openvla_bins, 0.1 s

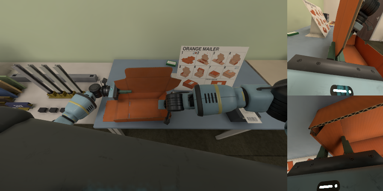R 137 69 600, 4 19 98, -100 -3 5, 38. L -86 -30 598, 100 -1 0, 1 90 -45, 3. Base. Head 10 55. Camera 1338, 0 -57 -82

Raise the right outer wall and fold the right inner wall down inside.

129 129 131 130 136 127 79 128 128 128 128 128 128 0 128 128 128 128 128
